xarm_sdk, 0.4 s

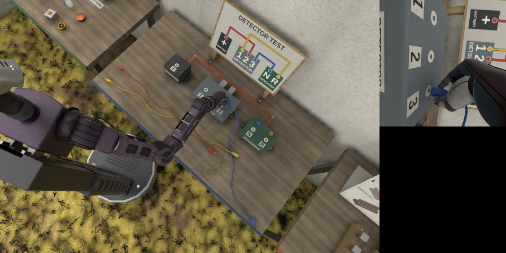R 492 -545 105, 12 -70 -71, 98 18 -2, 6, tips 10 27 104, 13 52 106, 5 38 53, -9 36 47, -18 35 43. Base. Camera 24 -537 1204, 25 10 -96, 38 -92 1
arm.set_servo_cartesian([492.0, -545.0, 104.7, -178.6, 44.9, 101.5])
arm.set_gripper_position(62)
arm.move_thumb(9.6, 26.6, 104.3)
arm.move_index(13.1, 52.2, 105.7)
arm.move_middle(5.2, 38.1, 52.8)
arm.move_ring(-8.7, 36.3, 47.1)
arm.move_little(-18.5, 34.6, 42.7)
base.move(0.0, 0.0, 0.0)

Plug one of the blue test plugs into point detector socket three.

arm.set_servo_cartesian([491.9, -547.4, 121.0, -179.2, 28.7, 101.1])
arm.set_gripper_position(128)
arm.move_thumb(11.1, 22.0, 104.2)
arm.move_index(12.5, 56.5, 105.8)
arm.move_middle(5.2, 36.5, 59.3)
arm.move_ring(-8.6, 33.7, 53.6)
arm.move_little(-18.1, 33.4, 47.7)
base.move(0.0, 0.2, 0.0)
